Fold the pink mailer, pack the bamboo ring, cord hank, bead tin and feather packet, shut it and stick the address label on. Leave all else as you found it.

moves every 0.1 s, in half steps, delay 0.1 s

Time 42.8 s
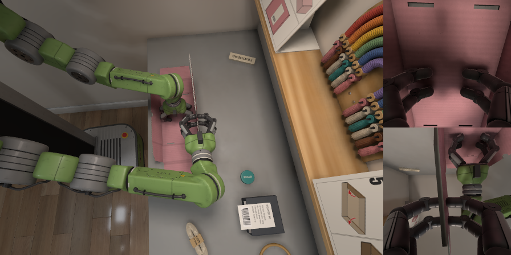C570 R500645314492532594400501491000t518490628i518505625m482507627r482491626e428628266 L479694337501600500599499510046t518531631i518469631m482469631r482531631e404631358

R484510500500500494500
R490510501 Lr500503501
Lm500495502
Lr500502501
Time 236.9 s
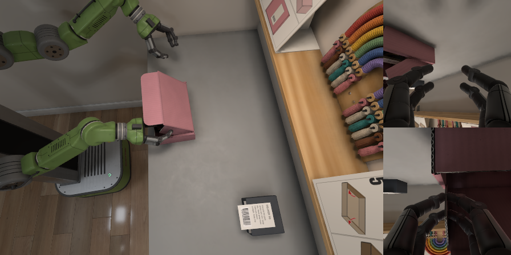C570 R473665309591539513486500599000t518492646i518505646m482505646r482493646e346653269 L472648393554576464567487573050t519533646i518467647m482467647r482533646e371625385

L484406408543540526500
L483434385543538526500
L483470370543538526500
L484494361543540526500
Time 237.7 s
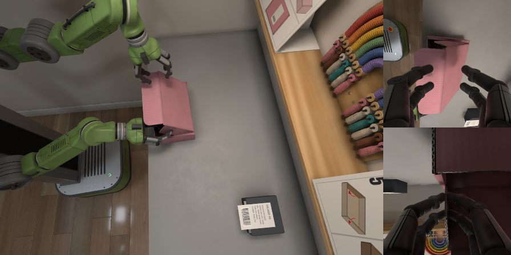C570 R473665309591539513486500599000t518492646i518505646m482506646r482493646e346653269 L465636345512599499598488518050t519533646i518467647m482467647r482533646e386603355

Re501498502 L488534376505506503500e508514435
L497554392
L501552433
L500536476
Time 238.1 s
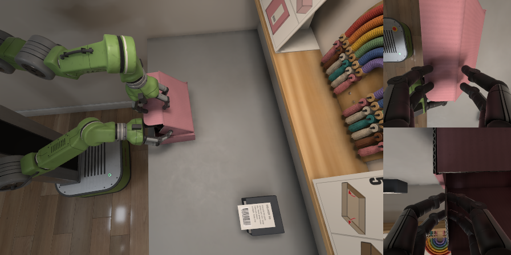C570 R473665308591539513486500599000t518492646i518505646m482506646r482493646e346653269 L464645323510599502598490515050t519533646i518467647m482467646r482533646e388606344

L497520500
hold
hold
Li500500501
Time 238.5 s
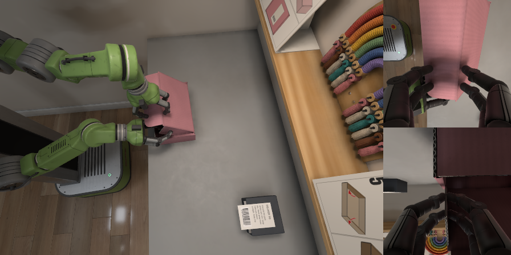C570 R473666308592537513486500599000t518492646i518505646m482506646r482493646e346653269 L464646323510599501598490514050t519533646i518467646m482467646r482533646e388607344

Rt500519490i500473484m500474484r500525486
Rt500507497i500490496m500491496r500509496 L500506503
Rt500499500i500501500m500501500r500499500 L500500503m500501501
R489496502t500499500m500501500r500499500
R476498500t500499500i500502500m500501500r500499500 L497502503m500501501
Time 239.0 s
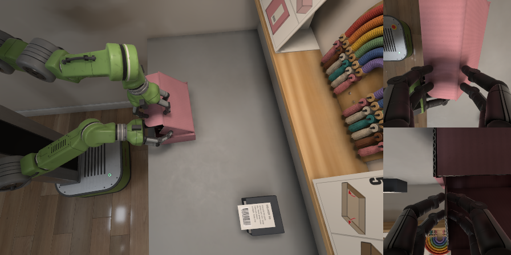C570 R473665308592537513486500599001t518490647i518506647m482508646r482491647e345653269 L464645323510599502598490515050t519533646i518467647m482467647r482533646e388606344

R459504495t500499499i500502499m500502499r500499499
R449508493t500495499i500507500m500507500r500495499
R444512493t500488500i500514500m500513500r500488499
R448512489t500488501i500515501m500514501r500485500
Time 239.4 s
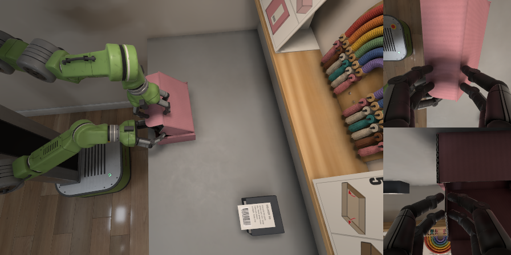C570 R464666307592538513486499599012t518484646i518512646m482513646r482486646e338653265 L464646323511599501598489515050t519533646i518467647m482468647r482533646e387607344

R462508480r500490501
R480504467i500506500 Lm500499500
R498500449i500503500m500503500e479502497
R515498434e488502508
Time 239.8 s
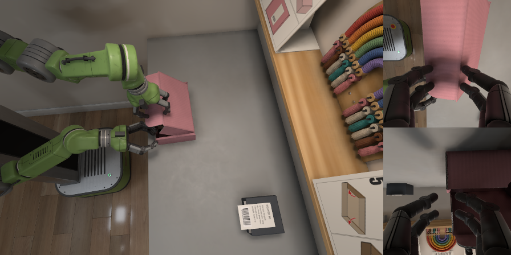C570 R459668300591539513486499599030t518476647i518523647m482523647r482476647e331653263 L464646323511599501598489515050t519533646i518467647m482467647r482533646e387607344

R536494438499498498500e513502515
R558490448499494498500e539502521
R578488462500486500500e571504521
R583486474500480500500e584502515
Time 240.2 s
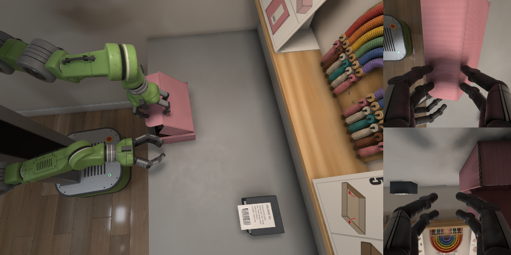C570 R470667289591538518481499598031t518476647i518524647m482524646r482476647e338653266 L464646323511599501598489515050t519533646i518467647m482468647r482533646e387607344

R556486486500484500500e562500508 Lm500499499
hold
hold
hold
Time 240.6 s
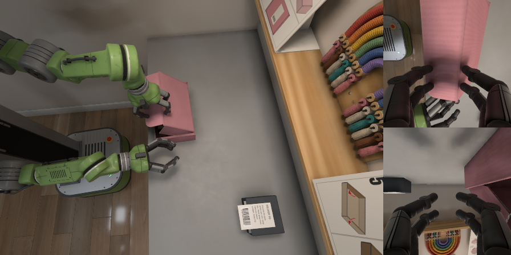C570 R478665288589538524474499597031t518476647i518524647m482524646r482476647e345653267 L464646323511599501598489515050t519533646i518467647m482467646r482533646e387608344

hold
Li500500499
R501498502 L500500503
R500498503 L500500506
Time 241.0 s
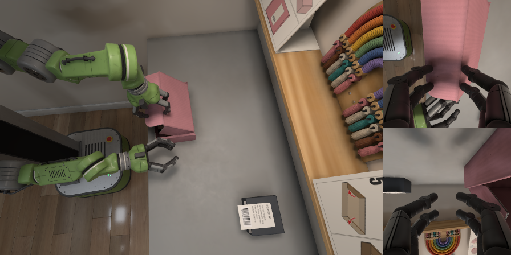C570 R478665288589538524474499597031t518476647i518524647m482524646r482476647e345653267 L464646323511599501598489515051t519533646i518466646m482467646r482533646e387608344

Lm500500501
hold
R498498501
Lm500501500
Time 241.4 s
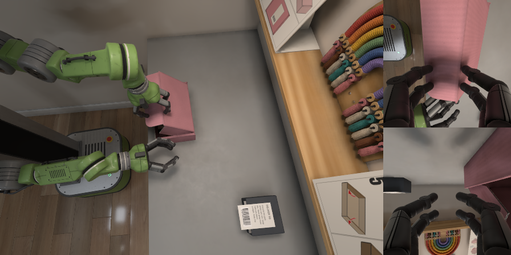C570 R478665288589538524474499597031t518476647i518524647m482524646r482476647e346653267 L464646323511599501598489515050t519533646i518467646m482467647r482533646e387608345

R525498495504498507500t500506500i500494500m500495500r500506500
R569498485511492522500t500511500i500489500m500489500r500511500
R606502488523486539500t500507498i500491497m500491498r500509497
R616514503530482553500t500502500i500498500m500499500r500502500
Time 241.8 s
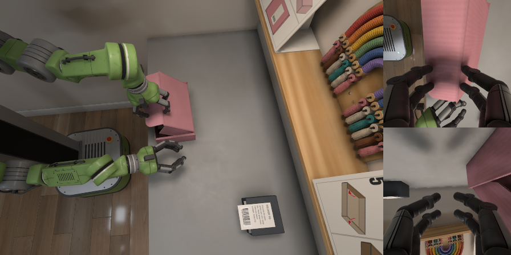C570 R490666286582548532471488595015t518485647i518516646m482516646r482484646e363650267 L464646323511599501598489515050t519533646i518467646m482467647r482533646e387608345

R602520521531480558500t500502500i500497500m500497500r500503500
R583522532527482553500t500507498i500491497m500491497r500509497
R567522538525484547500t500517492i500477489m500476489r500523489
R544522557522486541500t500500501i500500501m500499501r500501501
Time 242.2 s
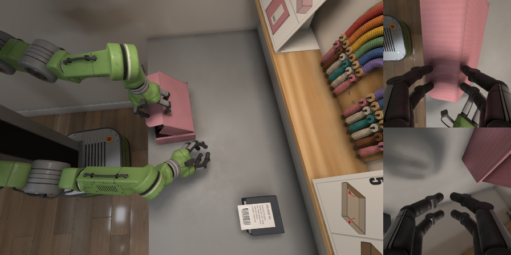C570 R508672292555565553469457585000t518492644i518506643m482507643r482493643e396633264 L464646323511599501598489515050t519533646i518467646m482467646r482533646e387608345

R516522586518488537500t500502500i500497500m500497500r500504500
R493524609512492526500t500494503i500508504m500507504r500492504
R481522616r500495502
R475518587
